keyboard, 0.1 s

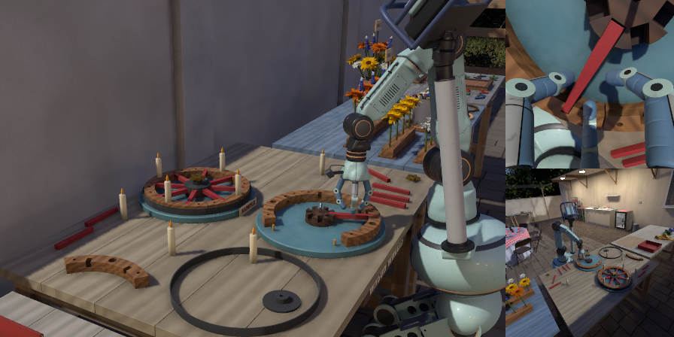R 312 684 1546, -1 100 -10, 13 10 99, 42, tips 0 -29 147, 25 15 146, -25 15 147. Base. Camera 753, 0 34 94, 100 -1 0

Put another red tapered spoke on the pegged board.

> d12 r5 w18 e2 x2
